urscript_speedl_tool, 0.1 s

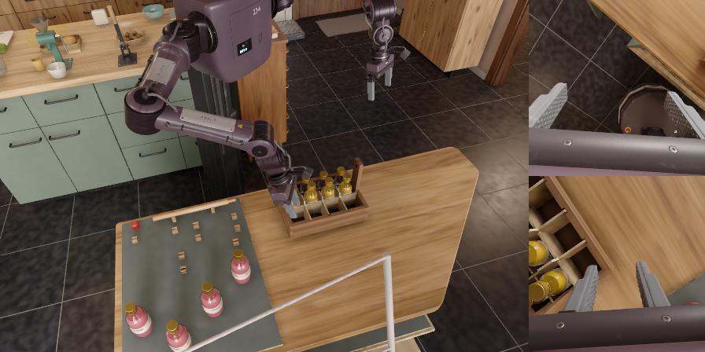R 48 880 730, 31 95 -7, -23 0 -97, 42. L 387 787 1203, 13 99 -11, -67 0 -75, 110. Base. Camera 1070, -3 71 70, 100 5 0

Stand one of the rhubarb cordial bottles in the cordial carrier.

speedl(in_tool([-0.053, 0.119, -0.018, -0.20, 0.15, 0.63]), a=5) # right
rq_move(158) # right
speedl(in_tool([0.000, 0.000, 0.000, 0.00, 0.00, 0.00]), a=5) # left
rq_move(0) # left
set_base([0.000, 0.000, 0.00])
